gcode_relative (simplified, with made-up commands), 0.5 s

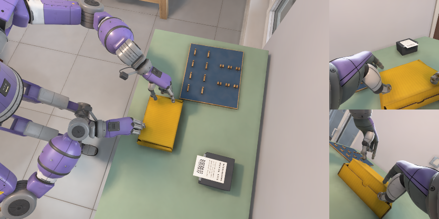R 539 -44 90, 48 13 -87, 84 22 50, 17, tips 15 25 124, 15 70 126, 6 43 74, -10 40 66. L 613 81 118, 10 -36 -93, -99 3 -12, 33, tips 15 -20 124, 15 -93 127, 6 -44 74, -10 -40 66. Base. Camera 698 -223 912, -8 31 -95, 99 17 -3

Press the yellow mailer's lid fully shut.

T1 G91 G1 X0.0 Y0.0 Z0.0 A0.0 B0.0 C0.0 S17.4
T2 G91 G1 X-30.4 Y2.8 Z7.9 A9.4 B-13.8 C-10.2 S23.5
T2 M100 (thumb) -0.9 3.1 1.8
T2 M100 (index) -0.9 5.6 -0.8
T2 M100 (middle) 0.0 1.0 2.0
T2 M100 (ring) 0.0 0.0 2.7
